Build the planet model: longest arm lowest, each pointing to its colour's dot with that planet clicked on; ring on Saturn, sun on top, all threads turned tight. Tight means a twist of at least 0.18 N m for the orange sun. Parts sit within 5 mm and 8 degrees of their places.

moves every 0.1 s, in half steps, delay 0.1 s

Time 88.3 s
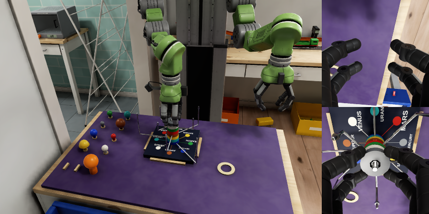C531 R502629432500600500524500597023t519480646i518519646m482519646r482480646e491571508 L586617431500600500599500485038t519527646i518473646m482473646r482527646e582578504

Rt500499500i500501500m500501500
Rt500498500i500502500m500502500r500498500
Rt500498500i500502500m500503500r500498500
Rt500495500i500505500m500505500r500495500
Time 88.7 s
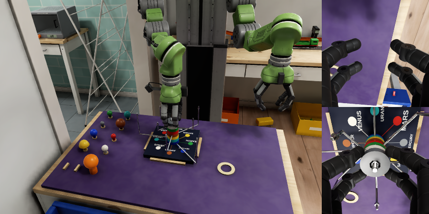C531 R502629432500600500524500597028t519478646i518522646m482521646r482478646e491572508 L586617431500600500599500485038t519527646i518473646m482473646r482527646e582578504

Ri500505500m500505500r500495500
hold
hold
Ri500501500m500501500
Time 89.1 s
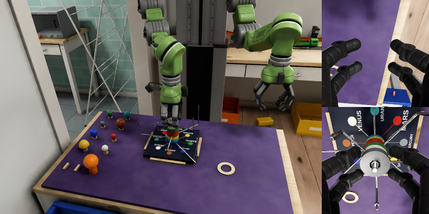C531 R502629432500600500524500597037t519473646i518527646m482527646r482473646e491572508 L586617431500600500599500485038t519527646i518473646m482473646r482527646e582578504

Rr500499500
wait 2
R499476502
R495452504
R467442510500496500500
R436450517500490500500t500498500i500501500m500502500r500499500
